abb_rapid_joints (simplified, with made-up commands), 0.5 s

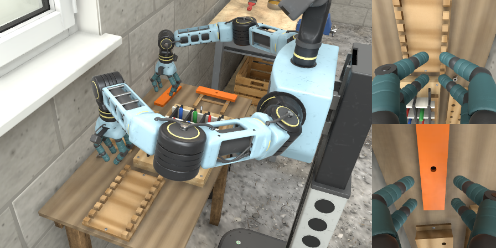R joints 83 40 -94 65 -91 80 29, 580 -291 14, -1 0 -100, -100 8 1, 52, tips 19 -34 131, 19 34 131, -19 34 131, -19 -34 131. L joints 114 59 -112 100 -78 86 38, 483 289 140, 0 0 -100, 100 0 0, 13, tips 19 15 131, 19 -15 131, -19 -15 131, -19 14 131. Torso joints 667. Base. Camera 38 969 836, 27 -76 -59, -93 -36 4
T_ROB_R: MoveAbsJ [83.3,40.3,-94.4,64.9,-90.7,80.0,29.4], v10, fine, tool0;
T_ROB_R: g_MoveTo 51.6;
T_ROB_R: Set_thumb [18.5,-34.0,131.0];
T_ROB_R: Set_index [18.6,33.8,131.2];
T_ROB_R: Set_middle [-18.6,33.9,131.3];
T_ROB_R: Set_ring [-18.6,-33.7,131.0];
T_ROB_L: MoveAbsJ [113.8,59.0,-112.3,100.2,-78.3,86.2,38.3], v10, fine, tool0;
T_ROB_L: g_MoveTo 13.1;
T_ROB_L: Set_thumb [18.6,14.6,130.8];
T_ROB_L: Set_index [18.6,-14.7,131.0];
T_ROB_L: Set_middle [-18.6,-14.9,131.2];
T_ROB_L: Set_ring [-18.6,14.4,131.3];
Set_torso [666.6];
Set_base [0.0,0.0,0.0];

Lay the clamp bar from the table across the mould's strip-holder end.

T_ROB_R: MoveAbsJ [81.7,39.5,-94.8,63.9,-91.4,78.0,29.5], v20, fine, tool0;
T_ROB_R: g_MoveTo 52.3;
T_ROB_R: Set_thumb [18.5,-34.9,130.5];
T_ROB_R: Set_index [18.6,34.8,130.7];
T_ROB_R: Set_middle [-18.6,33.7,131.6];
T_ROB_R: Set_ring [-18.6,-33.3,131.3];
T_ROB_L: MoveAbsJ [113.8,58.9,-112.3,100.1,-78.3,86.2,38.2], v10, fine, tool0;
T_ROB_L: g_MoveTo 12.8;
T_ROB_L: Set_thumb [18.6,14.7,130.8];
T_ROB_L: Set_index [18.6,-14.8,130.9];
T_ROB_L: Set_middle [-18.6,-15.6,131.2];
T_ROB_L: Set_ring [-18.6,14.6,131.2];
